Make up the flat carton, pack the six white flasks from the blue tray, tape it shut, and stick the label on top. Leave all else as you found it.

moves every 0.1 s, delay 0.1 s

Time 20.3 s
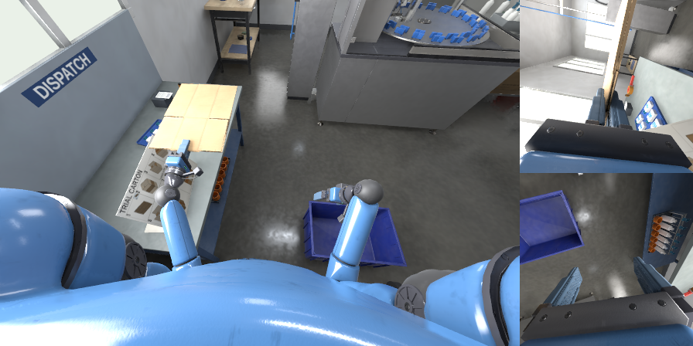C558 R569672325483594531403479510094e554653241 L426631369507497600500600503011e451653239

B524500500
B526500500
B527500501
B528500501
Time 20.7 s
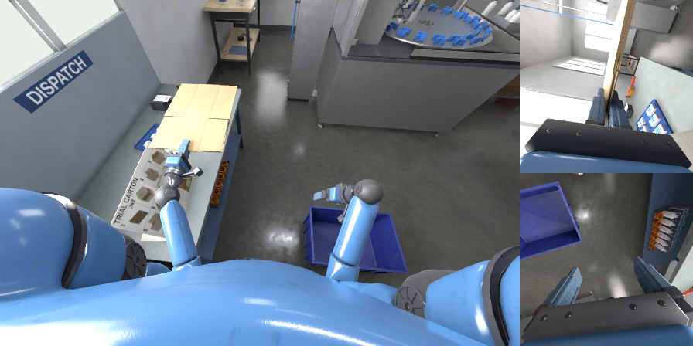C558 R569672325483594531403479510094e554653239 L426631369507496600500600504011e451653238

B529500501
B531500501
B532499500
B532499500
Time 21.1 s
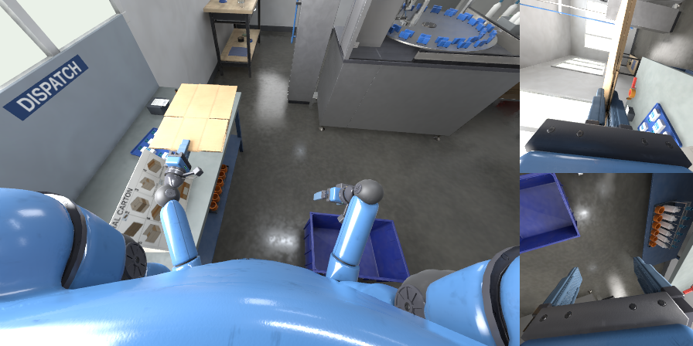C558 R569672325483594531403479510094e554653239 L426631369507496600500600504011e451653238

B533500501
B535500501
R500500500 B536500501
B536500501
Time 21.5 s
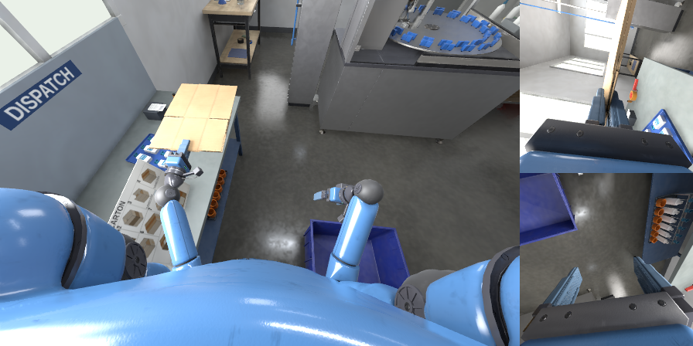C558 R569672325483594531403479510094e554653239 L426631369507496600500600504011e451653237

B537500501
B538500501
B539500501
B540500500
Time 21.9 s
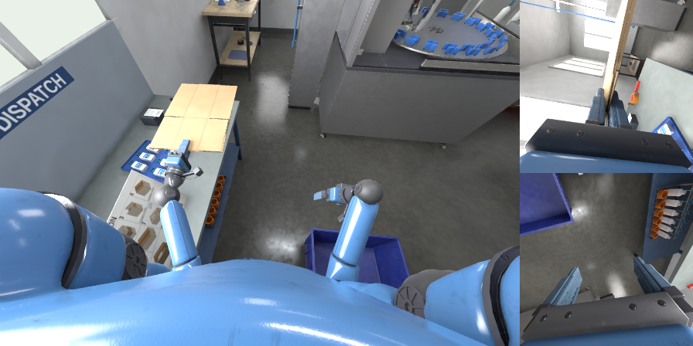C558 R569672325483594531403479510094e554653239 L426631369507497600500600503011e451653237

B541500500
B541500501
B542500501
B542500501
